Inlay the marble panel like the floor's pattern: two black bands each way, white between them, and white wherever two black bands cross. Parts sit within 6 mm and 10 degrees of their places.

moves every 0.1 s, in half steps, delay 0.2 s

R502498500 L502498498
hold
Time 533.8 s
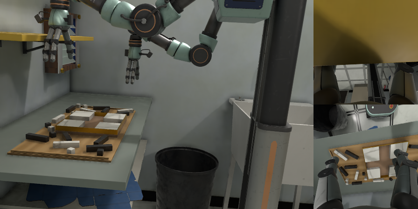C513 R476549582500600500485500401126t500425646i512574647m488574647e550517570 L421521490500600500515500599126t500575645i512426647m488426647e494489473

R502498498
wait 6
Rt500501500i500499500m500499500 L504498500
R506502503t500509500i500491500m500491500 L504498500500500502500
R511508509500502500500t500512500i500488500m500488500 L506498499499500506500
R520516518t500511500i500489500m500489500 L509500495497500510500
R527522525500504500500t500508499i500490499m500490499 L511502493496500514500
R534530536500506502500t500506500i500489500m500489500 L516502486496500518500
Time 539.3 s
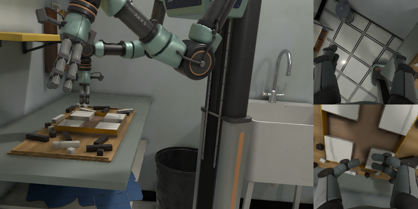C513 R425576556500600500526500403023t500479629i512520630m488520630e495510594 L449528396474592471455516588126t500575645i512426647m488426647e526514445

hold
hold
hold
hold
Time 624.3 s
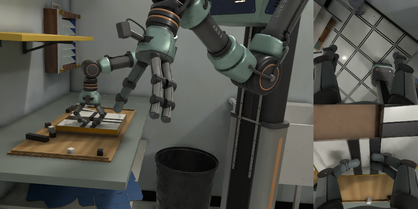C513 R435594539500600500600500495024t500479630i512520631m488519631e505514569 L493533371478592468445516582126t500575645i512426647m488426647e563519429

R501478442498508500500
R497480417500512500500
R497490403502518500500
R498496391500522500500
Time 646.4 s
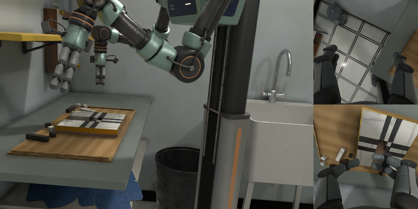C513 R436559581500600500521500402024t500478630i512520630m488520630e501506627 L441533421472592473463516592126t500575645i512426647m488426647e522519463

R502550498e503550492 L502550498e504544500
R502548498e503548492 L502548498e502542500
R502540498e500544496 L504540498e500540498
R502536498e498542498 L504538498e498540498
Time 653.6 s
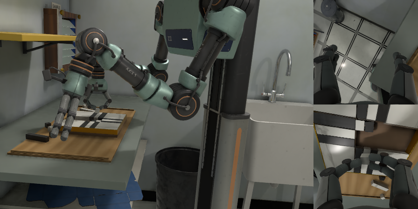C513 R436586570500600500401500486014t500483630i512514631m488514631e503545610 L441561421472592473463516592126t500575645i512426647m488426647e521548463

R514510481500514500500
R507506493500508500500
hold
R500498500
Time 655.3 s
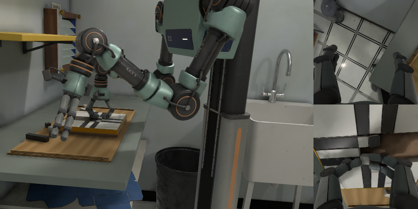C513 R441595564500600500400500505014t500483630i512514631m488514631e511551598 L441561421472592473463516592126t500575645i512426647m488426647e521548463

Rt500496500i500504500m500504500
Rt500495500i500505500m500505500
hold
Rt500497500
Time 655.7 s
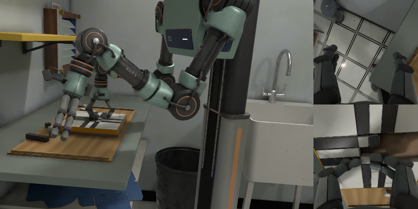C513 R441595564500600500400500505019t500480630i512517631m488517631e511551598 L441561421472592473463516592126t500575645i512426647m488426647e521548463

hold
Rt500499500m500501500
R502498502t500501500
R499492506t500502500
R495486511
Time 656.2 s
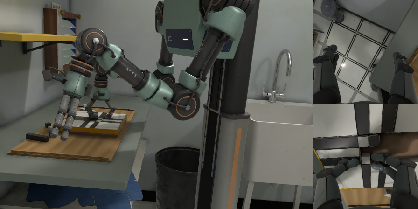C513 R441595564500600500400500505026t500476630i512520631m488520631e511551598 L441561421472592473463516592126t500575645i512426647m488426647e521548463

R481480526500502500500
R469480547500506500500
R454488565500508500500
R445494580500510500500
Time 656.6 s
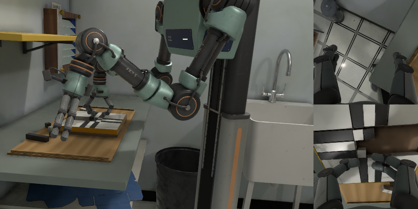C513 R438592568500600500400500506024t500478630i512520631m488520631e508549603 L441561421472592473463516592126t500575645i512426647m488426647e521548463

R440496588500512500500
R442500586500512500500
R447508577500510502500
R457516564500506502500
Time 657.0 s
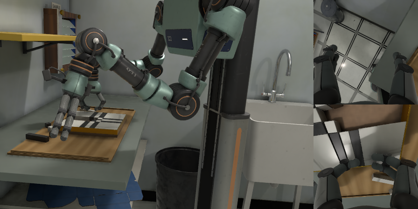C513 R425591586501600500401500514024t500478630i512520631m488520631e496537621 L441561422472592473464516592126t500575645i512426647m488426647e521548463

R469518547500504502500
R483514526
R495508511500502500500
hold
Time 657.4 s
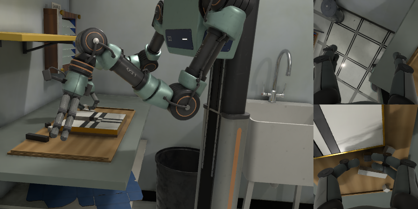C513 R416595598500600500402500519024t500478630i512520631m488520631e490531627 L441561422472592473464516592126t500575645i512426647m488426647e521548463

hold
hold
R502506498502498500500
R502514498502494500500
R502516498
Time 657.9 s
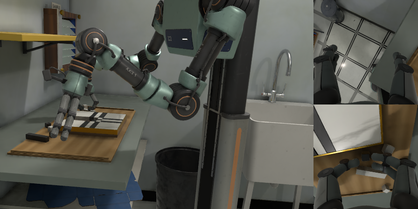C513 R415595599500600499402500520024t500478630i512520631m488520631e490531627 L441561422472592473463516592126t500575645i512426647m488426647e521548463

R502514498
hold
R502500500
Rt500504500i500495500m500495500
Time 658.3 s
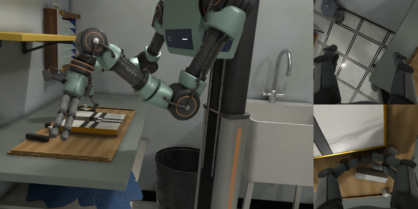C513 R415599599500600500401500517024t500478630i512520631m488520631e490533624 L441561422472592473464516592126t500575645i512426647m488426647e521548463

Rt500505500
Ri500495500m500494500
Rt500504500i500494500m500494500
Rt500498499i500499499m500499499
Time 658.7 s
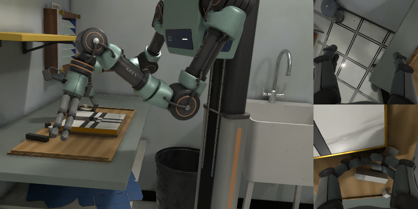C513 R415599599500600500401500517018t500481630i512517631m488517631e490533624 L441561422472592473463516592126t500575645i512426647m488426647e521548463

Rt500501498i500498498m500498498
R502496500t500502498
R502486498t500504498i500498499m500498499
R502472498
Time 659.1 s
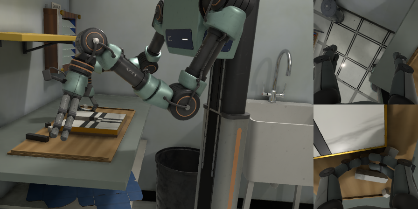C513 R415599599500600500401500517015t500481629i512514631m488514631e490533624 L441561422472592473463516592126t500575645i512426647m488426647e521548463

R504458496t500504498i500497499m500497499
R507448493
R515450477500498500500t500505498i500496499m500496499
R525460459500496500500
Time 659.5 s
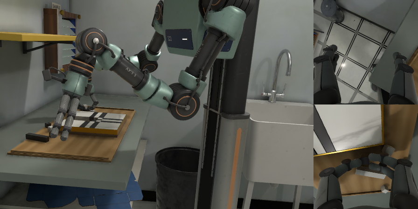C513 R415594599500600500401500517014t500482629i512514630m488514630e490531627 L441561422472592473464516592126t500575645i512426647m488426647e521548463

R537478436500494500500t500506497i500495498m500495498
R545492419500492500500t500507497i500494498m500494498
R551498407500490500500
R553498403500490500500
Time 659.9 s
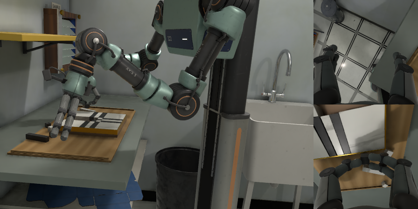C513 R420586590500600500401500514014t500483629i512514631m488514631e491531627 L441561422472592473463516592126t500575645i512426647m488426647e521548463

R548502415500492500500
R540508430500492500500
R528510451
R518508470
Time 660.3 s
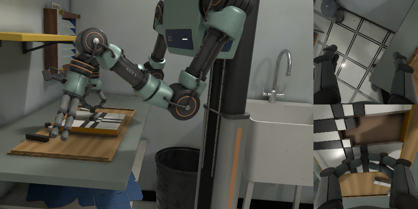C513 R431587571500600500400500508014t500483630i512514631m488514631e499545608 L441561421472592473463516592126t500575645i512426647m488426647e521548463

R510504487500498500500
hold
hold
hold
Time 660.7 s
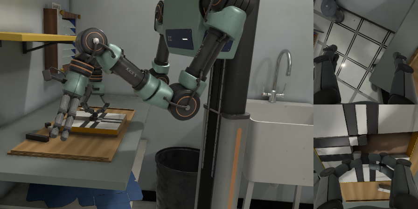C513 R435589563500600501400500505014t500483630i512514631m488514631e504550597 L441561421472592473463516592126t500575645i512426647m488426647e521548463

hold
hold
R500500500
hold
hold
